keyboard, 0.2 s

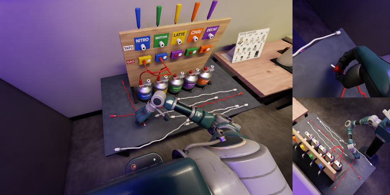R -21 624 227, -3 100 8, -85 2 -52, 11, tips 15 36 123, 23 62 125, 6 62 124, -10 42 56, -22 42 51. Base. Head -16 56. Camera 720, 0 83 56, 100 0 0

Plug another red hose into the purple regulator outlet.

> d46 f6 w9 q10 x11
